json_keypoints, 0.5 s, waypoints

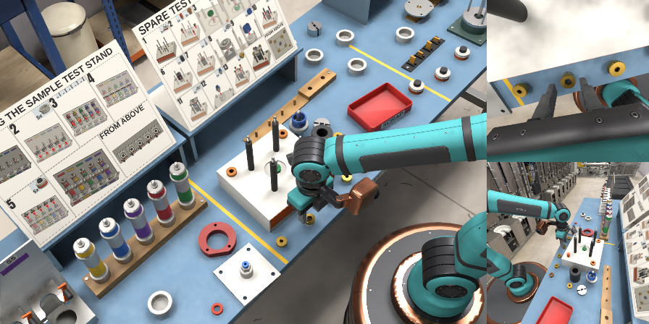R 419 134 46, 0 0 -100, -33 -94 0, 40. Camera 134 782 1216, 35 -49 -80, -86 -50 -7
{"arm": {"points": [418.8, 134.5, 166.2, 428.8, 162.5, 46.1, 409.1, 105.7, 46.2]}}

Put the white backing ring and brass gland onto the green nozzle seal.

{"arm": {"points": [418.4, 134.9, 133.6, 428.2, 162.6, 13.5, 408.8, 106.5, 13.6]}}
